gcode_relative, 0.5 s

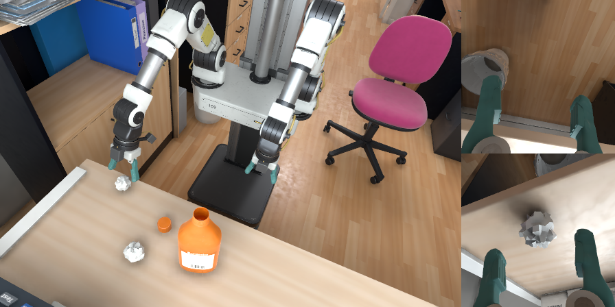R 554 -221 805, 34 -3 -94, 9 100 0, 72. L 370 156 802, 0 0 -100, 0 100 0, 72. Camera 964 212 1512, -65 -18 -73, -38 92 11

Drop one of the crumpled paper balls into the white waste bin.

T1 G91 G1 X14.0 Y-0.7 Z-39.5
